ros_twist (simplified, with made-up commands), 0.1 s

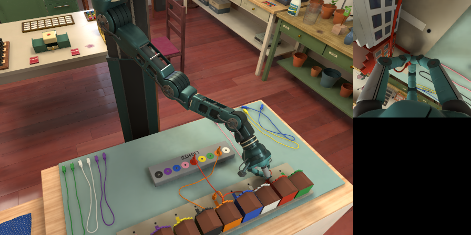R 477 567 896, 8 44 -90, -93 -29 -23, 3, tips 0 -12 152, 3 2 150, -11 7 151. Base. Camera 1017 253 1708, -72 -2 -70, -2 100 0

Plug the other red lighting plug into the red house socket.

twist: {linear: {x: 0.008, y: -0.003, z: -0.003}, angular: {x: 0.14, y: 0.00, z: 0.00}}
gripper: {position: 0.017}
thumb: {thumb_x: 0.000, thumb_y: 0.000, thumb_z: 0.000}
index: {index_x: 0.000, index_y: 0.000, index_z: 0.000}
middle: {middle_x: 0.000, middle_y: 0.000, middle_z: 0.000}
cmd_vel: {linear: {x: 0.000, y: 0.000}, angular: {z: 0.00}}
